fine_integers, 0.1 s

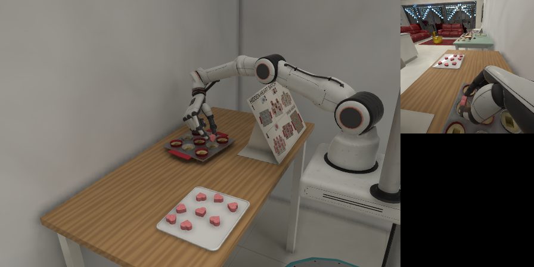R 638 -37 958, -57 9 -82, 16 99 0, 16, tips 21 40 177, 21 92 178, 9 62 97, -15 58 86, -31 57 79. Base. Camera -13 1084 1558, 48 -77 -42, -86 -51 -4
63751,-3688,95830,-2007,-25230,-630,1566,2109,3984,17673,2124,9166,17837,944,6195,9686,-1453,5798,8624,-3076,5707,7855,0,0,0

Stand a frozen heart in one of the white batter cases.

63705,-3556,94943,-2010,-25169,-555,87,2138,4528,17571,2159,8697,17731,933,6188,9667,-1476,5818,8570,-3019,5704,7869,1,0,-3
